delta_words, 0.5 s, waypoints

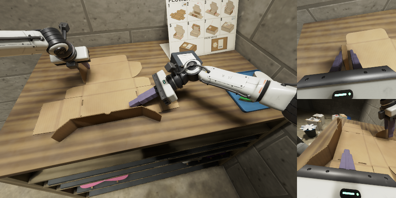R -62 424 331, -85 48 -20, -24 -2 97, 0. L -317 402 546, -13 79 60, 98 0 22, 30. Base. Head -3 50. Camera 1263, 0 76 65, 100 0 0

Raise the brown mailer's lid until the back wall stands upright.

R right 4 down 26 near 3 tipright 3 open 1 L down 3 away 2 tipaway 0 close 30 B500500500 E501500
